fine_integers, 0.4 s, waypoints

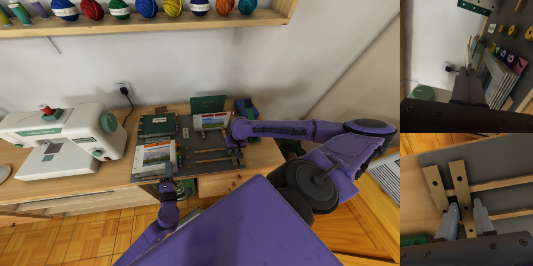R 315 -363 788, 0 0 -100, 41 91 0, 27. L 394 -42 841, 92 -40 0, -4 -9 -100, 4. Base. Head -31 54. Camera 113 -38 1425, 50 -31 -81, -52 -85 0
31501,-36282,78848,-6509,-30707,31,2667,39422,-4222,84096,-10701,14785,-15752,366,0,0,0,-5455,9390

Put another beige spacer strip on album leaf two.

31505,-36291,79138,-6505,-30709,29,1167,39420,-4227,84116,-10678,14775,-15753,0,-2,1,-2,-5453,9390
